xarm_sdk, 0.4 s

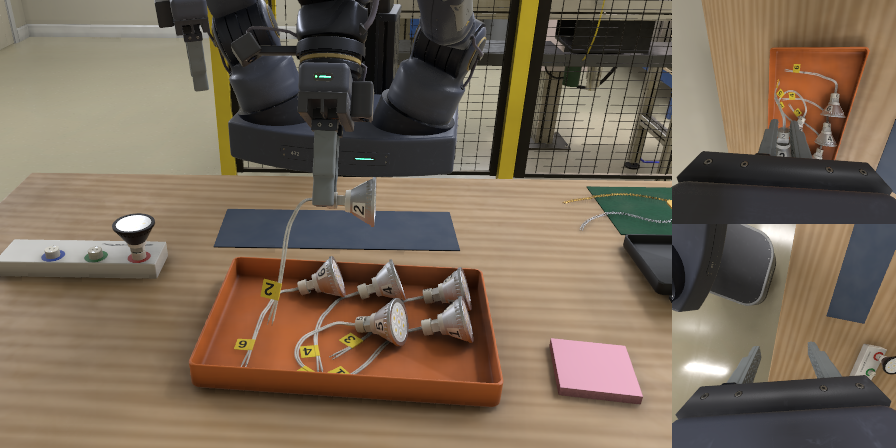R 422 -162 172, -2 5 -100, 90 43 0, 67. L 755 100 158, 49 5 -87, -87 -7 -49, 16. Camera 1336 219 450, -86 -16 -48, -18 98 0
right.set_servo_cartesian([421.7, -162.0, 172.3, -180.0, -3.2, 115.3])
right.set_gripper_position(518)
left.set_servo_cartesian([755.4, 99.6, 157.6, -150.6, 0.6, -85.0])
left.set_gripper_position(125)

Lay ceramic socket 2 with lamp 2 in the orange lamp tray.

right.set_servo_cartesian([420.9, -169.3, 172.6, -179.9, -0.3, 115.3])
left.set_servo_cartesian([755.1, 100.0, 158.8, -150.1, 0.7, -85.0])
left.set_gripper_position(0)
